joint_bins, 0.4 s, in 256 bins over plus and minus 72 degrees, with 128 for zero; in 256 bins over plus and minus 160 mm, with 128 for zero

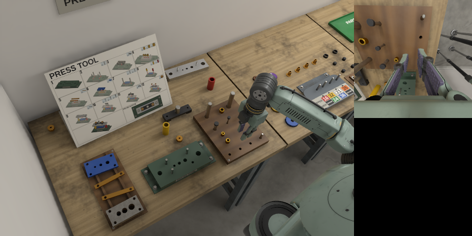R joints 101 104 -68 118 113 -101 -59, 528 -243 962, 0 1 -100, -99 16 0, 22. Torso joints 603. Base. Camera 250 397 1931, 40 -41 -82, -65 -76 6

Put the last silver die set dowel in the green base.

141 127 123 122 123 130 108 47 127 128 128 128
